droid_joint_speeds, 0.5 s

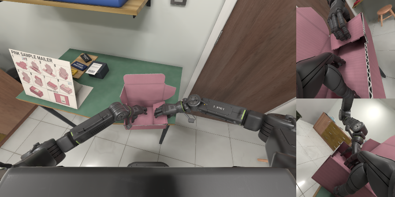R joints 46 48 -83 94 -54 37 92, 402 -78 826, -1 37 -93, -3 93 37, 58, tips 13 2 104, 18 73 105, 4 73 105, -10 72 102, -22 72 93. L joints 19 34 -54 105 36 -51 -2, 416 52 792, 2 -2 -100, -59 81 -3, 81, tips 13 12 103, 17 -87 105, 3 -89 104, -11 -90 102, -24 -88 86. Torso joints 780. Base. Head 0 56. Camera 120 -1 1438, 56 0 -83, 0 -100 0

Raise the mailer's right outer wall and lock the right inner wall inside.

[0.43, -0.11, -0.50, 0.11, -0.72, -0.09, 0.91, 0.53, 0.000, 0.027, 0.000, 0.000, -0.016, 0.000, 0.000, -0.013, -0.002, 0.000, -0.002, 0.000, 0.000, -0.010, 0.000, 0.00, 0.00, 0.00, 0.00, 0.00, 0.00, 0.00, 0.00, 0.000, 0.000, 0.000, 0.000, 0.000, 0.000, 0.000, 0.000, 0.000, 0.000, 0.000, 0.000, 0.000, 0.000, 0.000, 0.000, 0.000, 0.000, 0.000, 0.00, 0.00]
